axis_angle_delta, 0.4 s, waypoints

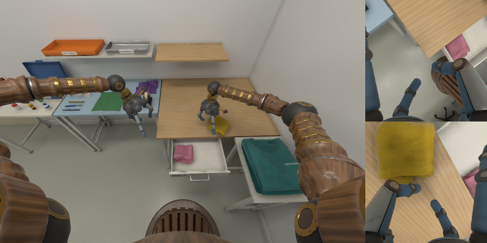R 751 -186 868, -1 0 -100, -18 98 1, 39, tips 0 -30 178, 143 0 160, 0 29 178, -146 0 158. L 662 244 990, 5 -26 -97, 20 -94 26, 44, tips 0 32 179, 146 0 158, 0 -32 179, -146 0 157. Base. Head 0 52. Camera 114 1 1659, 61 0 -79, 0 -100 0

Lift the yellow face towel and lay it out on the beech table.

right position: 5.3 -3.1 -2.1; rotation: -0.01 -0.04 -1.00 13.9; gripper: 3.9; thumb: 0.0 0.1 0.1; index: 0.3 0.0 -0.3; middle: 0.0 -0.1 0.1; ring: 0.0 0.0 0.0
left position: 0.0 0.0 0.0; gripper: 4.4; thumb: 0.0 0.0 0.0; index: 0.1 0.0 0.0; middle: 0.0 0.0 0.0; ring: 0.1 0.0 0.0
head: 0.1 0.0
